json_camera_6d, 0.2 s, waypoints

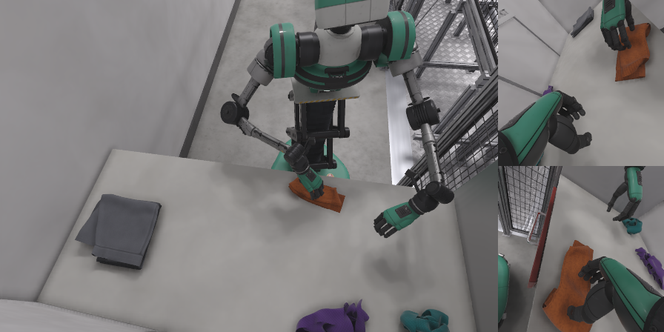R 253 85 1165, -1 42 91, 79 57 -25, 60, tips 15 9 125, 21 84 126, 4 85 126, -13 85 122, -28 87 109. L 494 213 1010, 5 59 80, 96 -25 12, 34, tips 15 -22 124, 21 -71 125, 4 -71 125, -13 -72 122, -28 -74 109. Base. Camera 1950, -8 -49 -87
{"right": {"position": [0.253, 0.085, 1.165], "rotation": [0.617, -0.712, 0.335, 0.787, 0.566, -0.247], "gripper": 0.060, "thumb": [0.015, 0.009, 0.125], "index": [0.021, 0.084, 0.126], "middle": [0.004, 0.085, 0.126], "ring": [-0.013, 0.085, 0.122], "little": [-0.028, 0.087, 0.109]}, "left": {"position": [0.494, 0.213, 1.010], "rotation": [-0.277, -0.763, 0.584, 0.959, -0.253, 0.123], "gripper": 0.034, "thumb": [0.015, -0.022, 0.124], "index": [0.021, -0.071, 0.125], "middle": [0.004, -0.071, 0.125], "ring": [-0.013, -0.072, 0.122], "little": [-0.028, -0.074, 0.109]}, "base": [0.000, 0.000, 0.000]}

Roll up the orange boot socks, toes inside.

{"right": {"position": [0.253, 0.086, 1.169], "rotation": [0.617, -0.712, 0.335, 0.787, 0.565, -0.248], "gripper": 0.060, "thumb": [0.015, 0.009, 0.125], "index": [0.021, 0.084, 0.126], "middle": [0.004, 0.085, 0.126], "ring": [-0.013, 0.085, 0.122], "little": [-0.028, 0.087, 0.109]}, "left": {"position": [0.494, 0.212, 1.010], "rotation": [-0.277, -0.763, 0.584, 0.960, -0.253, 0.123], "gripper": 0.034, "thumb": [0.015, -0.022, 0.124], "index": [0.021, -0.072, 0.125], "middle": [0.004, -0.072, 0.125], "ring": [-0.013, -0.072, 0.122], "little": [-0.028, -0.074, 0.109]}, "base": [0.000, 0.000, 0.000]}
